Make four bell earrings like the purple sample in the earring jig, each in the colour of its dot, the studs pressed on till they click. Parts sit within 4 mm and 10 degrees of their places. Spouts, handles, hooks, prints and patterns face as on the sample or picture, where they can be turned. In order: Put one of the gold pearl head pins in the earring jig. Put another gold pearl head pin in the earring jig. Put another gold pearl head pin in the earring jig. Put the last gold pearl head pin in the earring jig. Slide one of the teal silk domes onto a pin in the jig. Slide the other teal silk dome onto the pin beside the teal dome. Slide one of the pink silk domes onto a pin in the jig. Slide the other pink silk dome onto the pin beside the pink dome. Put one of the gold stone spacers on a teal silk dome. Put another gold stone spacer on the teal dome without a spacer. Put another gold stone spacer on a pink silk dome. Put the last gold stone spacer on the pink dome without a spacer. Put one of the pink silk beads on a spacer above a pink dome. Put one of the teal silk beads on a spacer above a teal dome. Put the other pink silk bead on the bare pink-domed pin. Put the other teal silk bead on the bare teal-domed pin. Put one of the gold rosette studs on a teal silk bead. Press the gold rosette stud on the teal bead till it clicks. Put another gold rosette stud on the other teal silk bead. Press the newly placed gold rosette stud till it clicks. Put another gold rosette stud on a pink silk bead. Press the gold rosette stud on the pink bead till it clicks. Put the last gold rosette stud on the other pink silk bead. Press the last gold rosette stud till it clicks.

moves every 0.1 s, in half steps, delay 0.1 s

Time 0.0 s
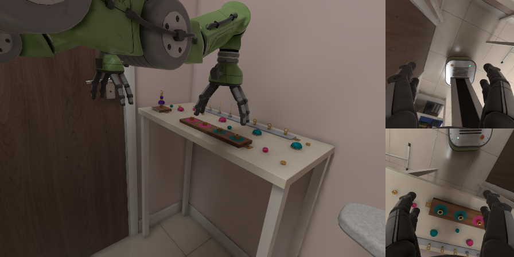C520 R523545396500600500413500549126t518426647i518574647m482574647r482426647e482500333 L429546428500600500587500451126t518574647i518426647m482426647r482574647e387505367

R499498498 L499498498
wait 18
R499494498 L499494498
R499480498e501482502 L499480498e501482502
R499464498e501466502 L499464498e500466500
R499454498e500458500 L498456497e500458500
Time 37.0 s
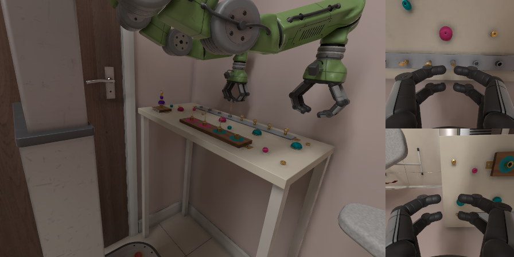C520 R586538385500600500435500576028t518478631i518522630m482522630r482478630e514492359 L552552487499600499436500577012t518514631i518486631m482486631r482514631e482493452

L503500512
L498498504
R497498499
L497500499
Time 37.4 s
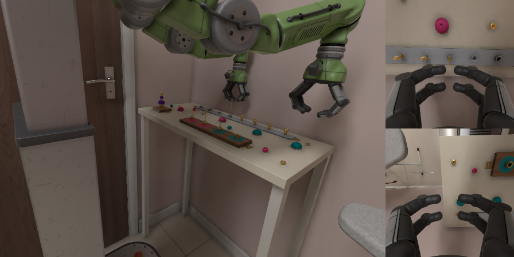C520 R585538385500600500435500576028t518478631i518522630m482522630r482478630e514492359 L553552490500600500436500577012t518514631i518486631m482486631r482514631e484491455

hold
hold
L497510499
L498522497
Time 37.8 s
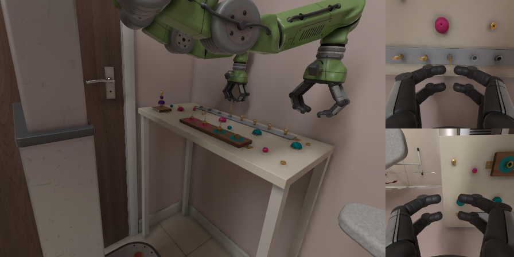C520 R586538385500600500435500576028t518478631i518522630m482522630r482478630e514492359 L553553490500600500436500577012t518514631i518486631m482486631r482514631e484491455

L498528497
L497526499t500497500i500503500m500503500r500497500
L497520499t500495500i500505500m500505500r500495500
L497512499t500495500i500505500m500505500r500495500
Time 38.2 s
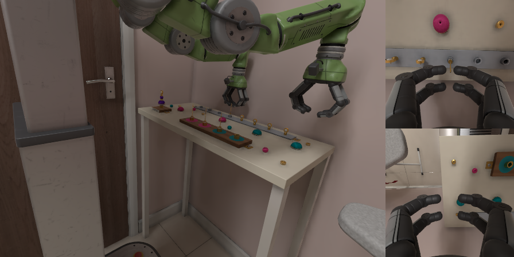C520 R586538385500600500435500576028t518478631i518522630m482522630r482478630e514492359 L553559489500600500436500577010t518513631i518487631m482487631r482513631e484492455

Lt500496500i500506500m500505500r500495500
L496500500t500497500i500506500m500505500r500495500
Lt500497500m500505500r500495500
Lt500500499i500502498m500502499r500498499
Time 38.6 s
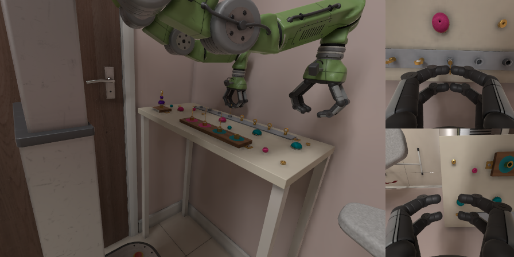C520 R586538385500600500435500576028t518478631i518522630m482522630r482478630e514492359 L553560489500600500436500577000t518508631i518493632m482493631r482507631e484492455

Lm500501498r500499498
hold
Lt500498499i500503499m500502499r500498499
hold
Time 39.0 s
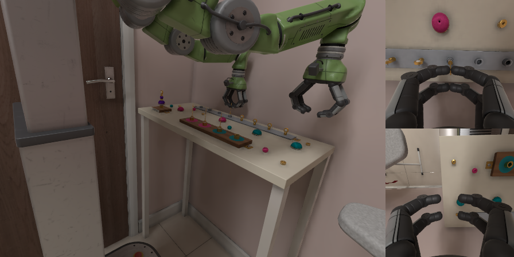C520 R586538385500600500435500576028t518478631i518522630m482522630r482478630e514492359 L553560489500600500436500577000t518509630i518493630m482493630r482507630e484493455

hold
L497498499
L497496499
L497488499
L497478499
L496460498
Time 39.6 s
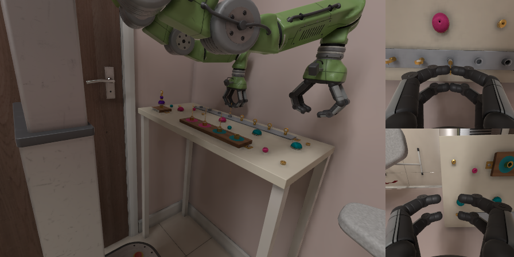C520 R586538385500600500435500576028t518478631i518522630m482522630r482478630e514492359 L553559489500600500436500577000t518508630i518493631m482493631r482507631e484492455

L496446493
L495442475
L492450454
L489466430
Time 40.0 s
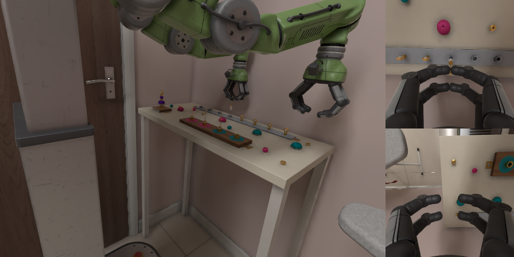C520 R586538385500600500435500576028t518478631i518522630m482522630r482478630e514492359 L553549487501600500436500577000t518508630i518493631m482493631r482507631e483492453

L489482409
L486492397
L486496392
L486498392
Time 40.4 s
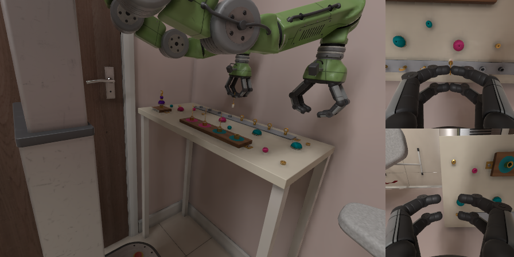C520 R585538385500600500435500576028t518478631i518522630m482522630r482478630e514492359 L551544469501600501436500577000t518508630i518493631m482493631r482507631e479496444

L486498392
L486498392
L485498395
L484498393
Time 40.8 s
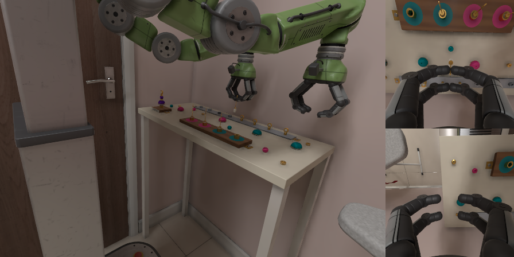C520 R586538385500600500435500576028t518478631i518522630m482522630r482478630e514492359 L549544446500600501436500577000t518508630i518493631m482493631r482507631e474501433

L485498395
L488500400
L489506409
L489512430
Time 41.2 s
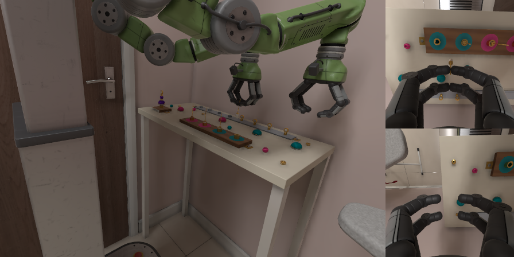C520 R586538385500600500435500576028t518478631i518522630m482522630r482478630e514492359 L546544423500600501436500577000t518508630i518493631m482493631r482507631e472503425

L492516454
L493518476
L497514490
hold
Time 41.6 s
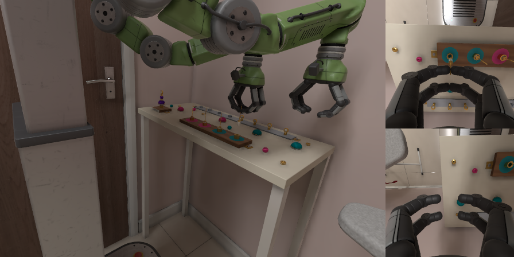C520 R586538385500600500435500576028t518478631i518522630m482522630r482478630e514492359 L545547412500600500436500577000t518508630i518493631m482493631r482507631e470504421

hold
hold
L497510502
L496520500
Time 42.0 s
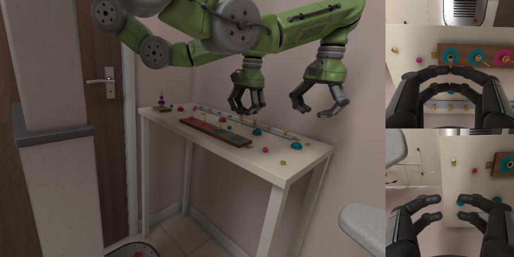C520 R586538385500600500435500576028t518478631i518522630m482522630r482478630e514492359 L545548412500600500436500577000t518508630i518493631m482493631r482507631e470505421

L496524500
L498524501
L498520501
L497516499
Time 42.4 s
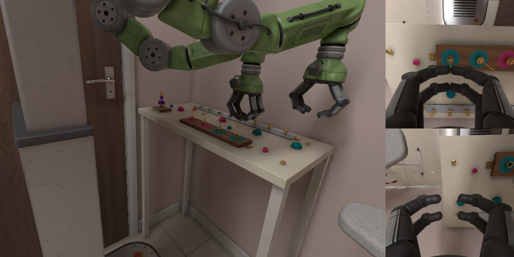C520 R586538385500600500435500576028t518478631i518522630m482522630r482478630e514492359 L545553412500600500436500577000t518508630i518493631m482493631r482507631e470507421

L497514499
L496514500
L497510502
L498506501
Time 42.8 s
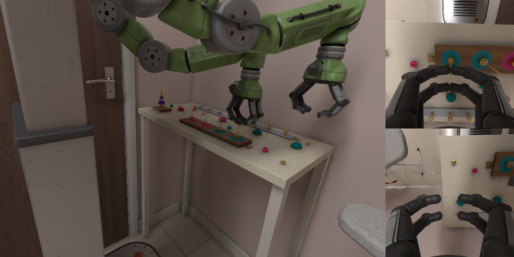C520 R586538385500600500435500576028t518478631i518522630m482522630r482478630e514492359 L545557412500600500436500577000t518508630i518493631m482493631r482507631e469508421

hold
L496500500
hold
hold
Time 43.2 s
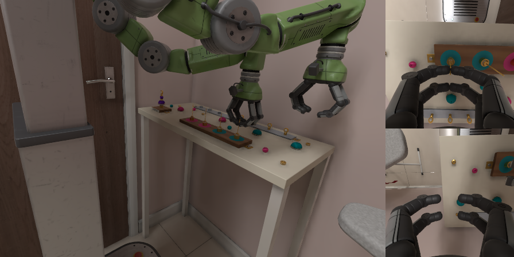C520 R586538385500600500435500576028t518478631i518522630m482522630r482478630e514492359 L545558412500600500436500577000t518508630i518493631m482493631r482507631e469508421

L497500499t500499500i500502499
Li500501500m500501500r500499500
Lt500501500i500499500m500499500r500501500
L498496501i500498500m500498500r500502500
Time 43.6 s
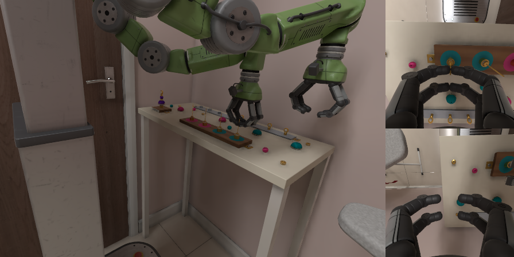C520 R586538385500600500435500576028t518478631i518522630m482522630r482478630e514492359 L545558412500600500436500577000t518508631i518493631m482493631r482507631e469508421

L498488501t500502500i500498500m500498500r500502500
L497476502t500500499i500501500m500500499r500500499
R497498502 L495460503t500503500i500496500m500497500r500504500
R497500506 L494444506t500508500i500491500m500491500r500509500
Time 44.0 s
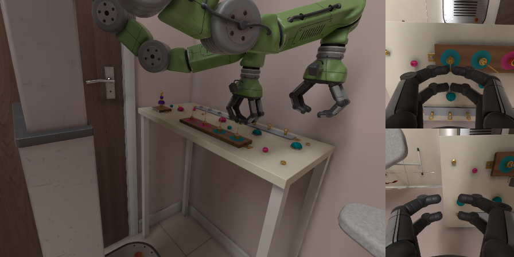C520 R586538385500600500435500576028t518478631i518522630m482522630r482478630e514492359 L545555412500600500436500577002t518510630i518492631m482492630r482508630e469508421

R500510516 L486444520t500513500i500486499m500487500r500513500
R504526528 L474454538t500509500m500489500
R507548540 L462472562
R508564546 L452490581
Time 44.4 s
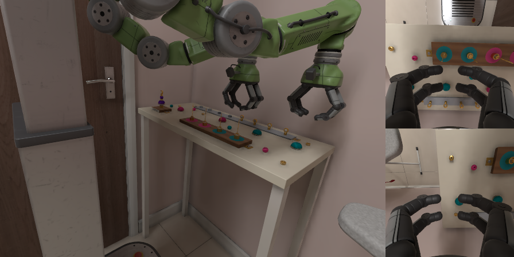C520 R587543389500600500435500576028t518478631i518522630m482522630r482478630e516493360 L541544418501600500436501577026t518522630i518479630m482480630r482520630e468505422

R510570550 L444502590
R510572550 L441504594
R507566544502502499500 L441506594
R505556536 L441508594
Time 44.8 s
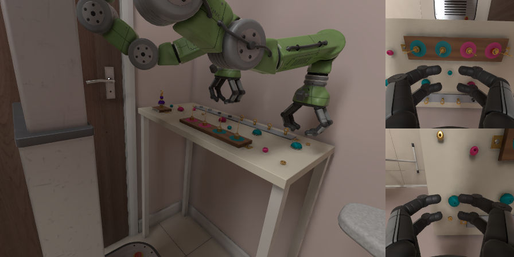C520 R589558399499600499435500576028t518478631i518522630m482522630r482478630e520499365 L530544437501600499436501577028t518522630i518478630m482478631r482522630e458506429

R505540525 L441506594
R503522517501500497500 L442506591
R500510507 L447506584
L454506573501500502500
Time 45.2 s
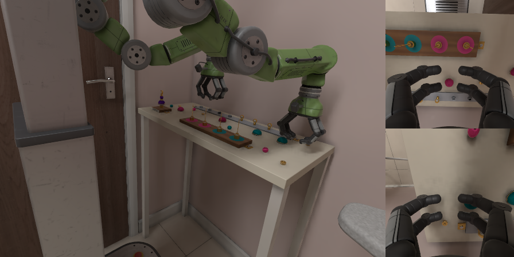C520 R591566405500600500436500577028t518478631i518522630m482522630r482478630e523502368 L518546457501600499436501577028t518522630i518478630m482478631r482522630e449507433

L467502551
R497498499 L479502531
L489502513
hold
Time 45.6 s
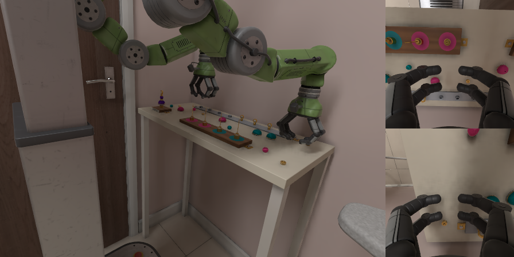C520 R590566405500600500436500577028t518478631i518522630m482522630r482478630e523502368 L512546467500600499436501577028t518522630i518478630m482478631r482522630e446507435

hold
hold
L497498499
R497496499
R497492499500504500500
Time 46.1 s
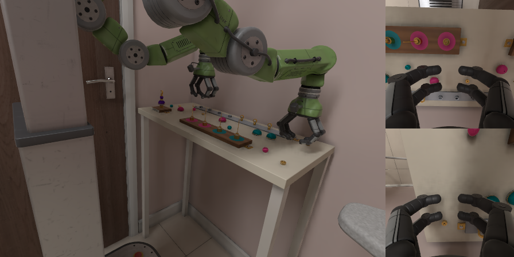C520 R591566405500600500436500577028t518478631i518522630m482522630r482478630e522502368 L512546467500600500436500577028t518522630i518478630m482478631r482522630e446507435

R495490503500508500500
R494488506500516500500
R492490509500524500500
R489494513500530500500
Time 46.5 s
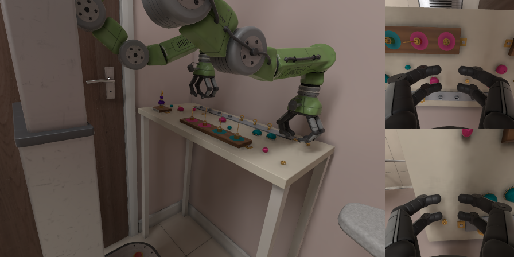C520 R590564405500600500441500581028t518478631i518522630m482522630r482478630e522502368 L512546467500600500436500577028t518522630i518478630m482478631r482522630e446507435

R488498516500534500500
R487500514500534500500
R487500514500534500500
R486500515500536500500
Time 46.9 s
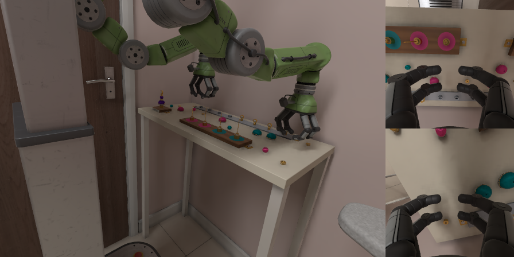C520 R588564408500600500462500592028t518478631i518522630m482522630r482478630e522503369 L512546467500600500436500577028t518522630i518478630m482478631r482522630e446507435

R486500515500536500500
R487502514500536500500
R487500514500536500500
R486500515500536500500
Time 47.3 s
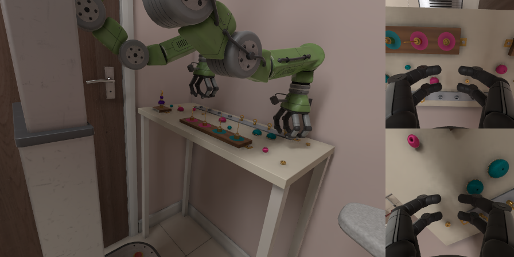C520 R586564412500600500488500599028t518478631i518522630m482522630r482478630e521504370 L512546467500600500436500577028t518522630i518478630m482478631r482522630e446507435

R487500514500534500500
R487500514502534499500
R487502514502536499500
R487500514500536500500
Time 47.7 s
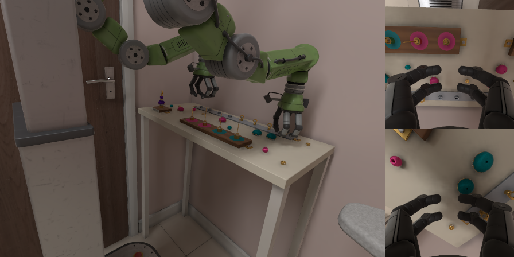C520 R583565415500600500514500599028t518478631i518522630m482522630r482478630e520505371 L512546467500600500436500577028t518522630i518478630m482478631r482522630e446507435

R488498516500536500500
R487502514500536500500
R486502515500534500500
R487500514500534500500
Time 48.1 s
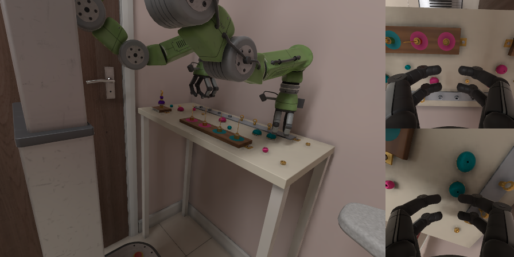C520 R581565419500600500540500591028t518478631i518522630m482522630r482478630e519506372 L512546467500600500436500577028t518522630i518478630m482478631r482522630e446507435

R487500514500536500500
R487500514500536500500
R487500514500532500500
R489500513500530500500
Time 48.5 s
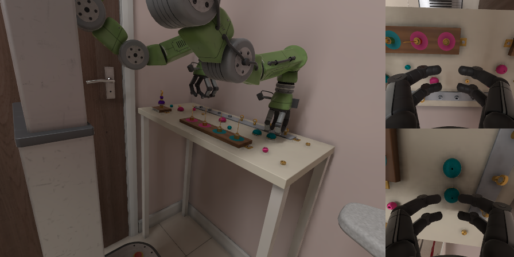C520 R578566422500600500563500578028t518478631i518522630m482522630r482478630e519507373 L512546467500600500436500577028t518522630i518478630m482478631r482522630e446507435

R492500509502524499500
R493500504502514499500
R495498503500508500500
hold
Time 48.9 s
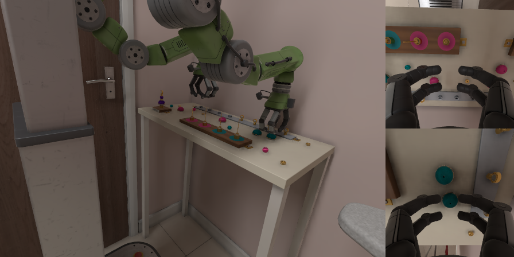C520 R577566424500600500576500565028t518478631i518522630m482522630r482478630e518508374 L512546467500600500436500577028t518522630i518478630m482478631r482522630e446507435

R499498498
hold
hold
hold
